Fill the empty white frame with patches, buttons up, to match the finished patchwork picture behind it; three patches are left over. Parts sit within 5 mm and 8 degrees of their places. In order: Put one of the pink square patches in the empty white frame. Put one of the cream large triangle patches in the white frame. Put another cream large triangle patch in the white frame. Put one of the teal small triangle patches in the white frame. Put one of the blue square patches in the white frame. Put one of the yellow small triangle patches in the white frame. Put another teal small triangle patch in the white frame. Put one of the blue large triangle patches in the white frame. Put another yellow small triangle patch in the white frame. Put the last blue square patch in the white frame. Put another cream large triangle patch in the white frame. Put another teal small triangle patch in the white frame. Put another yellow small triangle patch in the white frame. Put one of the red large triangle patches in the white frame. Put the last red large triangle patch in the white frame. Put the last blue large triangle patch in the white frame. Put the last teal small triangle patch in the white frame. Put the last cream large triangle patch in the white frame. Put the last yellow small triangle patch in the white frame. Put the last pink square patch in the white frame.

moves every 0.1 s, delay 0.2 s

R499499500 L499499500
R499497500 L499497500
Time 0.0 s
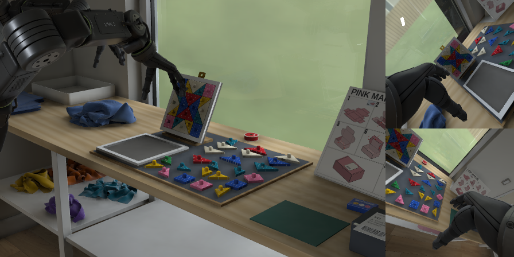C517 R478580579500600500587500549081t513490603i518589604m503590605r489590602l476588586e422535501 L426581692500600500413500451080t513510603i518411604m503410605r489410602l476412586e333541703

R499490500e501491501 L499490500e501491500
R499480499e500482501 L499481500e501482500
R498473499e500475501 L499473499e501475500
R498471499e500473501 L498470499e501474500
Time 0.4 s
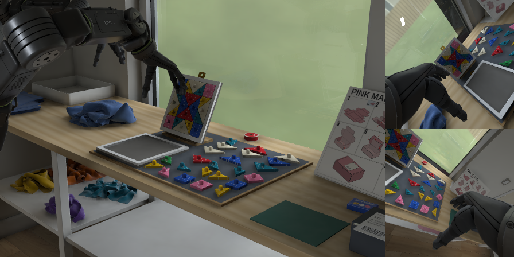C517 R478578579500600500587500549081t513490603i518589604m503590605r489590602l476588586e422535501 L426579692500600500413500451080t513510603i518411604m503410605r489410602l476412586e333540703

R499473500e501473501 L498472499e501474500
R499479500e502476501 L499479500e501476501
hold
R499496500
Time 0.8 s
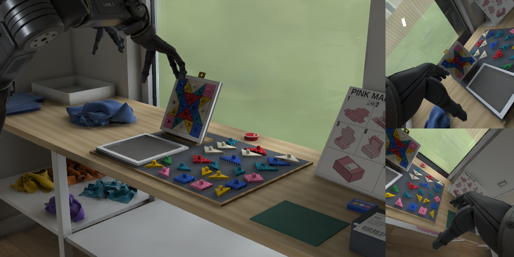C517 R478568579500600500587500549081t513490603i518589604m503590605r489590602l476588586e422525501 L426569692500600500413500451080t513510603i518411604m503410605r489410602l476412586e333531703

hold
hold
hold
B501500501
B507498505
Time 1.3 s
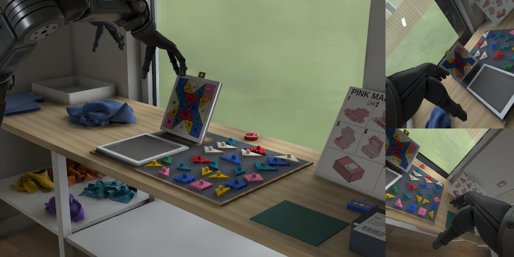C517 R478567579500600500587500549081t513490603i518589604m503590605r489590602l476588586e422522501 L426567692500600500413500451080t513510603i518411604m503410605r489410602l476412586e333527703

B517496513
B527494521
B537492529
B545490535
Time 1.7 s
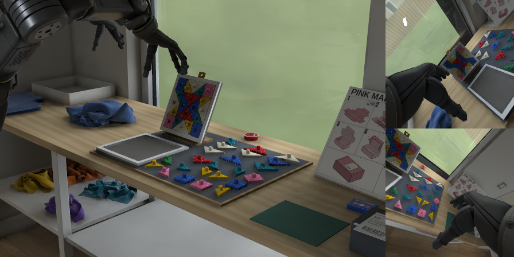C517 R481566582500600500586500550081t513490603i518589604m503590605r489590602l476588586e427522503 L426567694500600500414500450080t513510603i518411604m503410605r489410602l476412586e334527704

B550489538
B552489540
B552489540
B550490539
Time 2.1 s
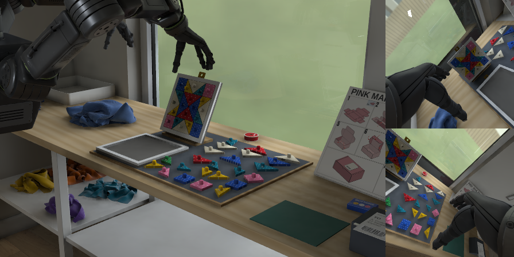C517 R499567603500600500581500559081t513490603i518589604m503590605r489590602l476588586e453522519 L434567709500600500419500441080t513510603i518411604m503410605r489410602l476412586e340527709

R497498499 B544491535
B537492529
B527493521
B517496513
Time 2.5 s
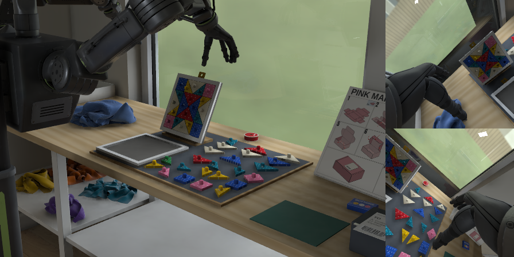C517 R517567629500600500573501568081t513490603i518589604m503590605r489590602l476588586e480522540 L440567727500600500427500432080t513510603i518411604m503410605r489410602l476412586e346527716

hold
hold
hold
hold
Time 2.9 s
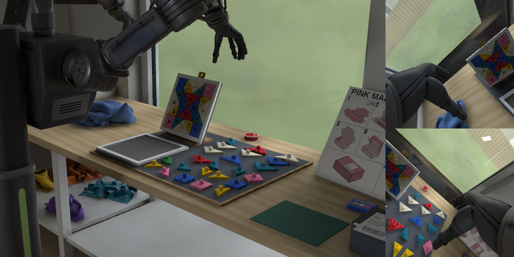C517 R523567640500600500570501571081t513490603i518589604m503590605r489590602l476588586e490522548 L441567734500600500430500429080t513510603i518411604m503410605r489410602l476412586e348527718

hold
hold
hold
hold
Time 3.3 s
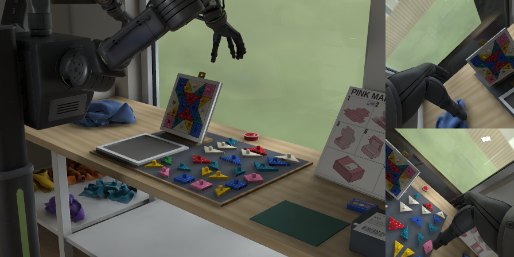C517 R522567639500600500570500571081t513490603i518589604m503590605r489590602l476588586e490522548 L441567734500600500430500429080t513510603i518411604m503410605r489410602l476412586e348527718

hold
hold
hold
hold
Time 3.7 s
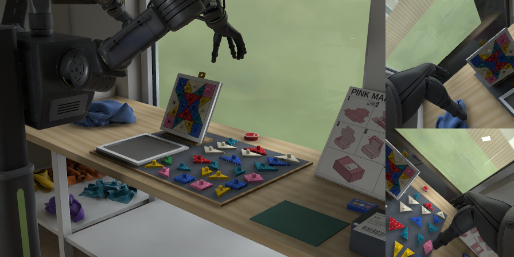C517 R522567639500600500570500571081t513490603i518589604m503590605r489590602l476588586e490522548 L441567734500600500430500429080t513510603i518411604m503410605r489410602l476412586e348527718

Rr500498500
Ri501500500m501500500r500479500l501492504
Ri502500500r501454487l503466504
Rm502500500r502450465l506448486
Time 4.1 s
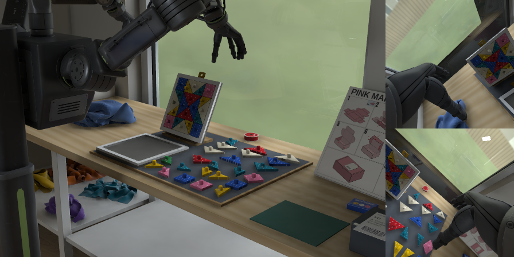C517 R522567639500600500570500571081t513490603i518589604m503590605r489589602l476588586e490522548 L441567734500600500430500429080t513510603i518411604m503410605r489410602l476412586e348527718

Rr502467455l505456465
Rr501490469l503479463
Rr501499486l500497479
Rl500500493
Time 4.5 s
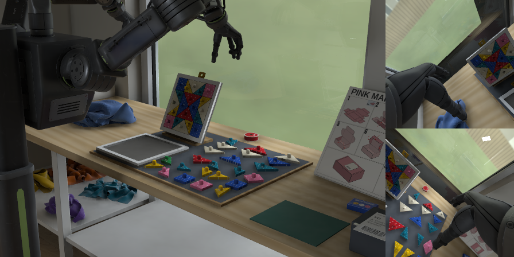C517 R522567639500600500570500571081t513490603i520589604m505590605r491535571l482536574e490522548 L441567734500600500430500429080t513510603i518411604m503410605r489410602l476412586e348527718

Rr500499497
R501499497l500500497
R506498491500502499500
R512498483501504498500l501500498e496502490
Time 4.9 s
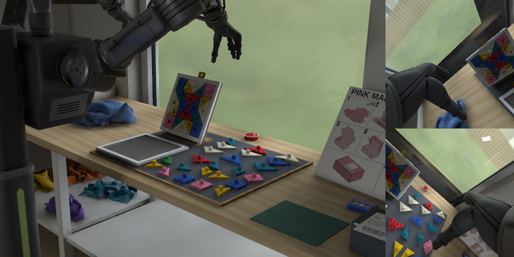C517 R522567639500600500570500571081t513489603i520589604m505590605r492534557l482532553e490522548 L441567734500600500430500429080t513510603i518411604m503410605r489410602l476412586e348527718

R519498474501507498500l501500499e492502484
R524499465502509497500e490506478
R528501457502510497500e489510474
R530504450503511498500e488515470
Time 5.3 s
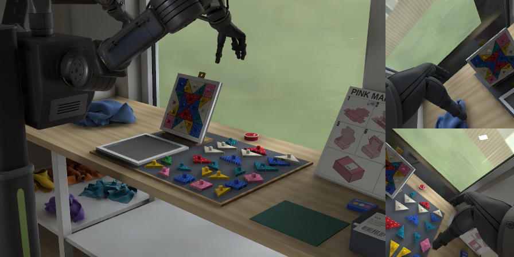C517 R526566634501600501573499568081t513489603i520589604m505590605r492534555l482532550e489523545 L441567734500600500430500429080t513510603i518411604m503410605r489410602l476412586e348527718

R530509445503512499500e488520468
R528516444503512500500e489526468
R526524446503511501500e491531470
R522532452503509502500e493534473
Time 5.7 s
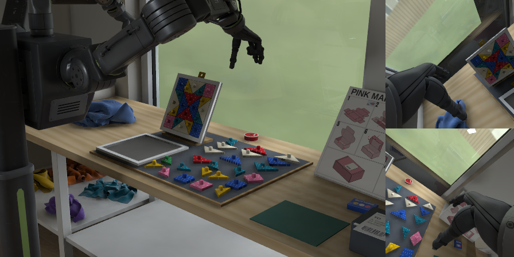C517 R537568618504600504581494558081t513489603i520589604m505590605r492534555l482533550e485528534 L441567734500600500430500429080t513510603i518411604m503410605r489410602l476412586e348527718

R517539461503506503500e497539477
R511545472503503504500e501542483
R507548485502500504500e506546489
R503549498501497504500e510544496
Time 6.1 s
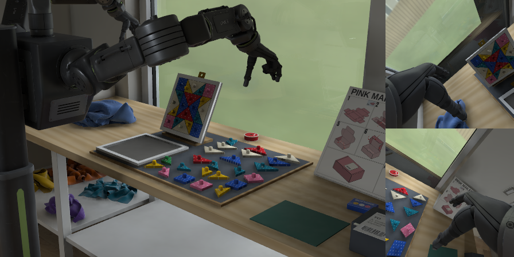C517 R546578601502600509588494548081t513489603i520589604m505590605r492534555l482533550e482541523 L441567734500600500430500429080t513510603i518411604m503410605r489410602l476412586e348527718

R499546510500494503500e514540503
R496542519499492502500e517534509
R494537525498491501500e518529512
R493531528497490500500e519522516
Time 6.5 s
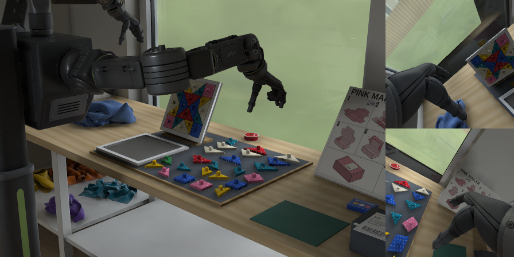C517 R548595598496599512587497550081t513489603i520589604m505590605r492534555l482533550e484556521 L441567733500600500430500429080t513510603i518411604m503410605r489410602l476412586e348527718

R493525529496489499500e518516517
R494519527496489497500
R494515524495490497500
R495511520496491496500e512505515
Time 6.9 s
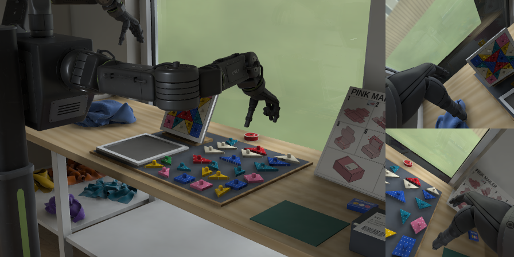C517 R546608608495600508580500560081t513489603i520589604m505590605r492534555l482533550e490564526 L441567734500600500430500429080t513510603i518411604m503410605r489410602l476412586e348528718

R496507516496493497500e511503512
R497504511497495497500e508502509
R498502507498497498500e506502506
R498501503499498499500e503501503
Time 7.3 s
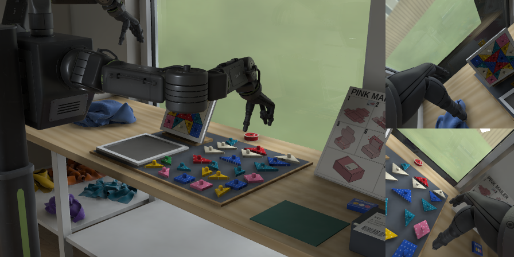C517 R545612615498600502572500569081t513489603i520589604m505590605r492534555l482533550e495566531 L441567734500600500430500429080t513510603i518411604m503410605r489410602l476412586e348527718

R499500501e502496502 Le501500499
hold
hold
hold
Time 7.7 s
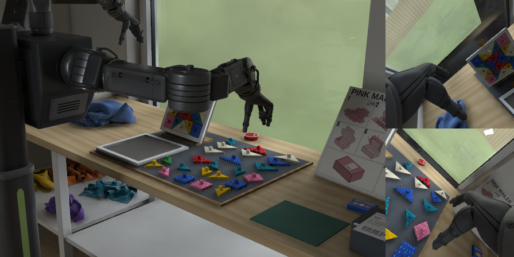C517 R544613617499600500570500571081t513489603i520589604m505590605r492534555l482533550e496567532 L441567734500600500430500429080t513510603i518411604m503410605r489410602l476412586e348527718

Ri500499500
Rt500506501i500491501m500494500
R498500499500500499500t500511501i500486501m500488500
R498502499t500511501i500486501m500488500
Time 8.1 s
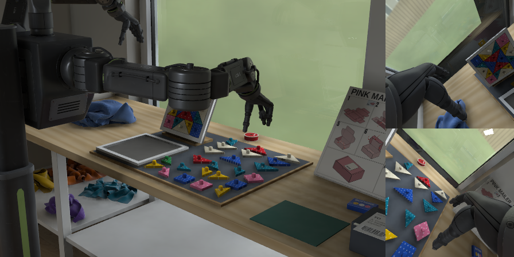C517 R544613617500600500570500571081t513489603i520589604m505590605r492534555l482533550e496566532 L441567734500600500430500429080t513510603i518411604m503410605r489410602l476412586e348527718

R498505500t500512500i500488500m500488500
R499508500t500512500i500489500m500488500
R499512500t500512500i500490500m500488500
R499515499t500513500i500488500m500488500
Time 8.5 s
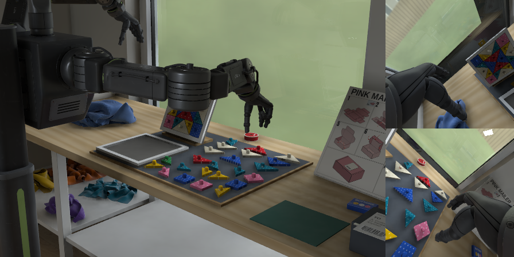C517 R544614617500600500570500571060t513502605i520572606m505576605r492534555l482533550e496566532 L441567734500600500430500429080t513510603i518411604m503410605r489410602l476412586e348527718

R498517499t500511500i500495500m500488500
R498518499t500509500i500494500m500495500
R499520500t500503500m500495500
R499522500i500499500m500499500
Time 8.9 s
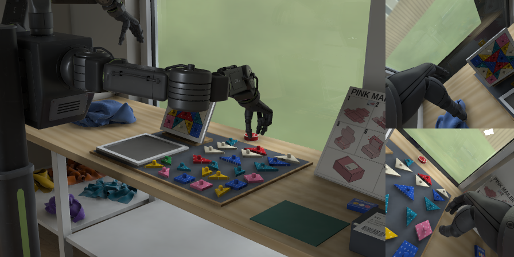C517 R544619617500600500570500571031t513517605i520559606m505561605r492534555l482533550e496567532 L441567734500600500430500429080t513510603i518411604m503410605r489410602l476412586e348527718

R499524500t500505499i500496499m500495499
R498524500t500502500i500499500m500499500
R498526500
R498527499i500501500
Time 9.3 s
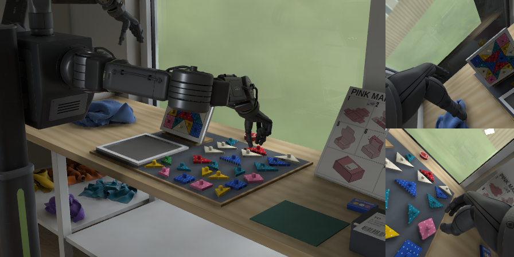C517 R544627617500600500570500571023t513521604i520557605m505557605r492534555l482533550e497568533 L441567734500600500430500429080t513510603i518411604m503410605r489410602l476412586e348527718

R499528499
R499524499
R499520500e505501507 Le501501500
R499513500
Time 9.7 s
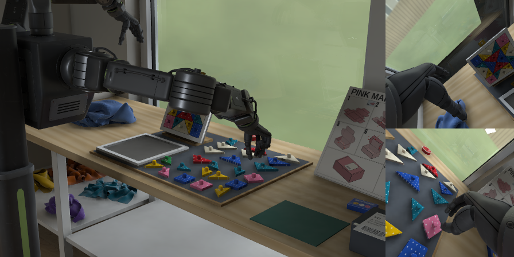C517 R544637617500600500570500571022t513522605i520556605m505556605r492534555l482533550e498569535 L441567734500600500430500429080t513510603i518411604m503410605r489410602l476412586e348527718

R499507500
hold
hold
hold
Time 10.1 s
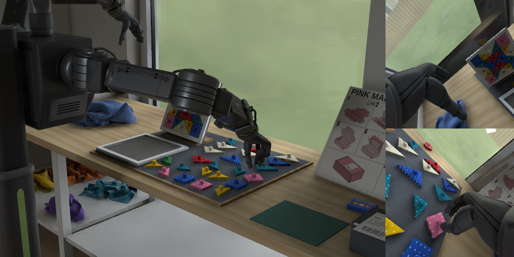C517 R544643617500600500570500571022t513522605i520556605m505556605r492534555l482533550e499570537 L441567734500600500430500429080t513510603i518411604m503410605r489410602l476412586e348527718

hold
hold
R498499500
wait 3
R499505499
R499512499
R499516499
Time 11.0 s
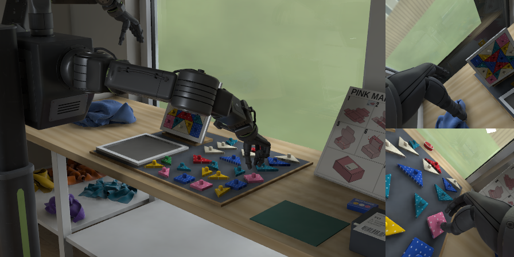C517 R544643617500600500570500571022t513522605i520556605m505556605r492534555l482533550e499570537 L441567734500600500430500429080t513510603i518411604m503410605r489410602l476412586e348527718

R499516499t500503500i500498500m500497500
R499512499t500506500i500496500m500495500
R499508499i500495500m500495500
R499503500t500505500i500495500m500494500
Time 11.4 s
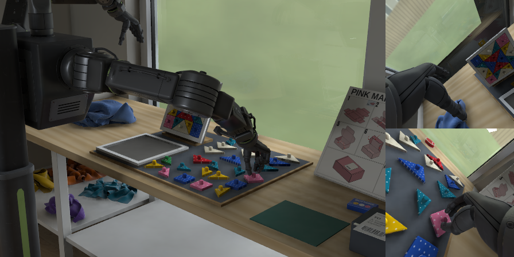C517 R544649617500600500570500571019t513523605i520555605m505555605r492534555l482533550e500571538 L441567734500600500430500429080t513510603i518411604m503410605r489410602l476412586e348527718

Rt500505500i500495500m500494500
Rt500505500i500495500m500494500
Rt500500499i500495500m500500499
Rt500500499i500495500
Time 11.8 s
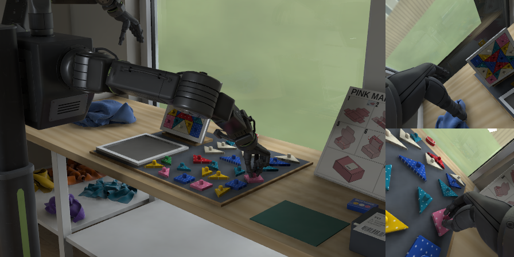C517 R544650617500600500570500571008t513528605i520549605m505549606r492534555l482533550e500571539 L441567734500600500430500429080t513510603i518411604m503410605r489410602l476412586e348527718

Rt500504499i500498500m500497499
Rt500510498i499499499m500494499l500500499
R499497500r500500498l500500498
R499488500500499500500t501509498
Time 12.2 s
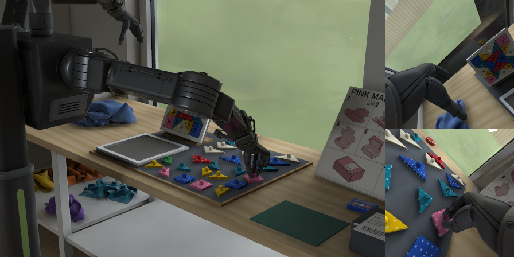C517 R544650617500600500570500571007t513528605i520546606m506549606r492534555l482533550e500572539 L441567734500600500430500429080t513510603i518411604m503410605r489410602l476412586e348527718

R497477501i500497499r500500497l500500498
R491472507500498500500m499494497l500500498
R483474516500496500500r500500498
R472481528500493500500t500508498r500501498l501501498
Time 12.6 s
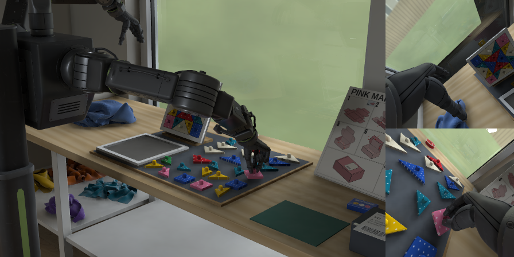C517 R544646617500600500570500572006t513529605i520547605m506549607r492533553l482533548e500571538 L441567734500600500430500429080t513510603i518411604m503410605r489410602l476412586e348527718

R462489538500491500500
R454494545500489500500l500501499
R449498549500487500500t499509497i499497499m500494497r500501499l500501499e517502533
R447499552500487500500r500501498
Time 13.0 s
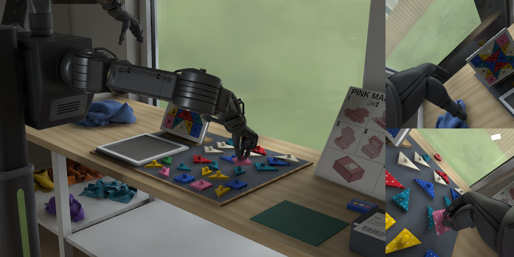C517 R533640627500600500563500577006t514529605i520546605m505549606r492534550l482534546e501570539 L441567734500600500430500429080t513510603i518411604m503410605r489410602l476412586e348527718

R447499552500487500500l500501499
R447499552500487501500
R447499552501486501500
R446499552501486501500
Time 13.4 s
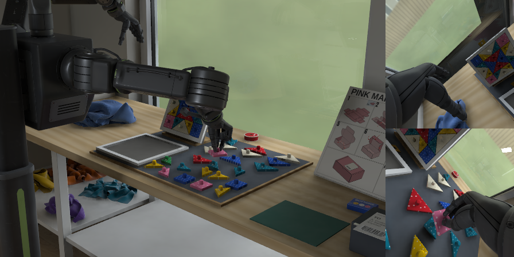C517 R515639646501600499550500586005t513530605i520546605m506549606r492535549l482535545e507571552 L441567734500600500430500429080t513510603i518411604m503410605r489410602l476412586e348527718

R447499552501487500500e508506558
R447500552500487500500e504506563
R448500551500487500500e500505562
R454502543500489500500e496507555
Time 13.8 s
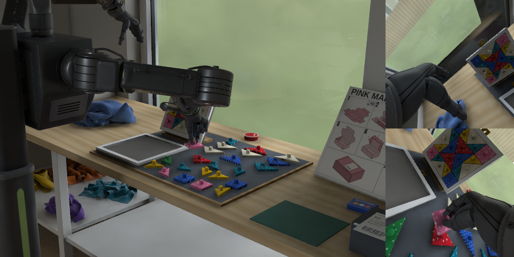C517 R496639664500600500535500594005t513530605i520546605m506549606r492535549l482535544e511574571 L441567734500600500430500429080t513510603i518411604m503410605r489410602l476412586e348527718

R464503534501491500500e495507541
R476504523501494500500e495507528
R485503514501496500500e496505518
R493502506e498502509
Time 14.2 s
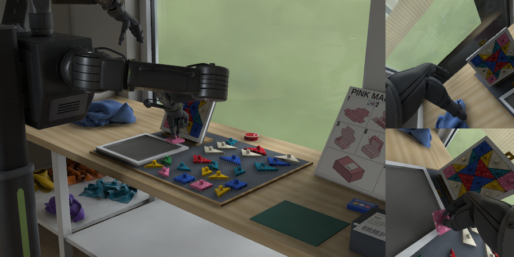C517 R481640679501600499523501597005t513530605i520546605m506549606r492535549l482535544e510576590 L441567734500600500430500429080t513510603i518411604m503410605r489410602l476412586e348527718

R497501501
hold
hold
hold
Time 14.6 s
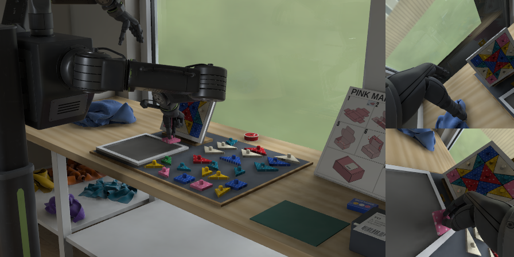C517 R478641682501600500520500598005t513530605i520546605m506549606r492535549l482535544e509577595 L441567734500600500430500429080t513510603i518411604m503410605r489410602l476412586e348527718

hold
hold
R500500498
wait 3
R500506499500494500500
R501513498500490500500
R501516497500491500500
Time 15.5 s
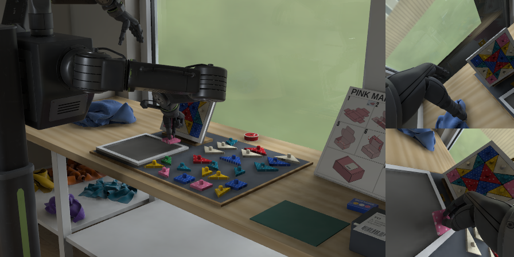C517 R478641682501600500520500598005t513530605i520546605m506549606r492535549l482535544e509577595 L441567734500600500430500429080t513510603i518411604m503410605r489410602l476412586e348527718

R501515497500495500500
R501510499
R503506500
R503503499
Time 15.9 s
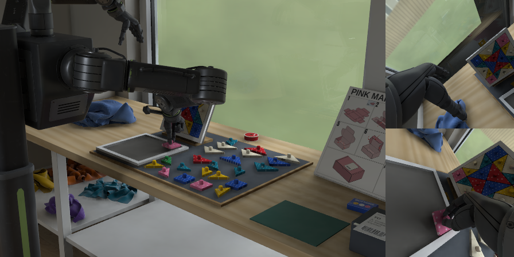C517 R479646681500600500511500599005t513530605i520546605m506549606r492535549l482535544e509579594 L441567734500600500430500429080t513510603i518411604m503410605r489410602l476412586e348527718

R502501499
R501500499
hold
hold
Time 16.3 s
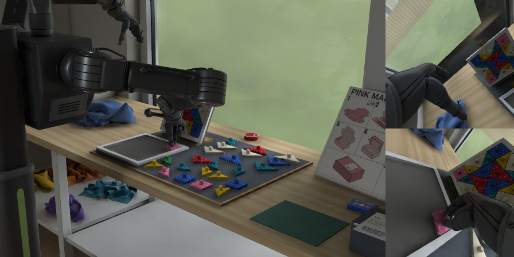C517 R480648681500600500510500599005t513530605i520546605m506549606r492535549l482535544e509580594 L441567734500600500430500429080t513510603i518411604m503410605r489410602l476412586e348527718

R500501499t499507498m500496499
Rt500502500i500499500m500499500
R500501499t500499500i500501500m500501500
Rt500499500i500502500m500501500
R499501499t500498500i500502500m500502500
Rt500498500i500503500m500503500
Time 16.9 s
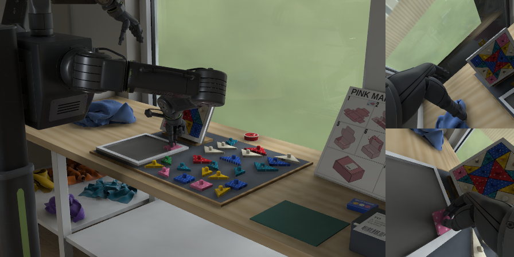C517 R480648681500600500510500599008t513528605i520547605m506550606r492535549l482535544e509580594 L441567734500600500430500429080t513510603i518411604m503410605r489410602l476412586e348527718

Rt500494500i500506500m500506500r500500501l500500501
Rt500494499i500506500m500507499r500499504
Rt499494499l501498503
Rr500500503
R500500499m500499500r500500503l500500502
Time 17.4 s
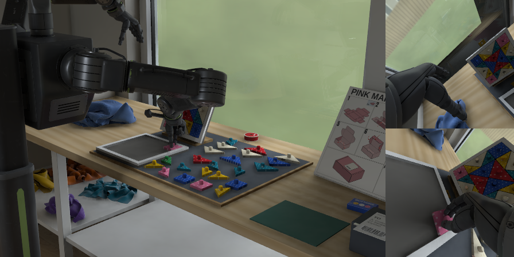C517 R480649681500600500510500599016t513525605i520553605m506555606r492535550l482535545e509580594 L441567734500600500430500429080t513510603i518411604m503410605r489410602l476412586e348527718

Ri500503500m500499500r500500502l500500502
R500493499t500501500i500504500
R501484498r500500501
R507479494500501501500l500500501
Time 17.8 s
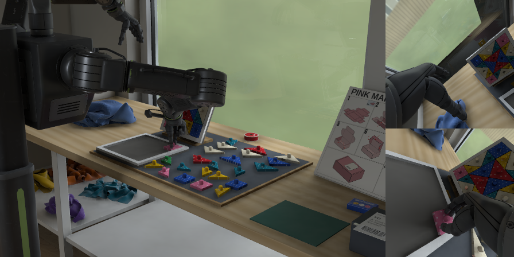C517 R480649681500600500510500599022t512521604i520555605m506556605r492534554l482534548e509580594 L441567734500600500430500429080t513510603i518411604m503410605r489410602l476412586e348527718

R516479488i500499500
R531483481500503500500i500499500e506483473
R545487477500504500500l500499501e505484468
R558493482500506500500e503487474
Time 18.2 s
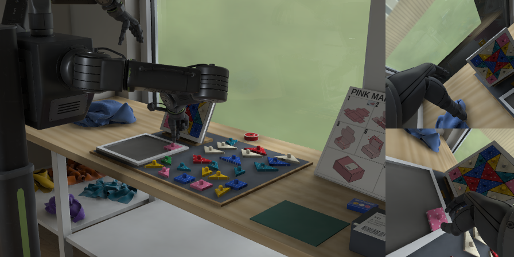C517 R484642679500600500511500599022t513522604i520557605m506556605r492534555l482533549e510576591 L441567734500600500430500429080t513510603i518411604m503410605r489410602l476412586e348527718

R567498492500506500500e502489484
R568502509500506500500e500495507
R565505526500506499500e498500527
R552505535500506499500e496503539
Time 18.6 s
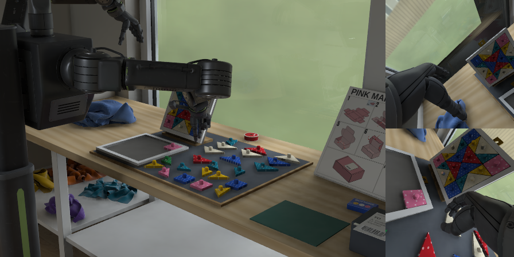C517 R504640674499600500518500598022t513522604i520557605m506556605r492534555l482532550e511571581 L441567734500600500430500429080t513510603i518411604m503410605r489410602l476412586e348527718

R538507535501505499500
R524505528501504499500
R513504519
R505503509
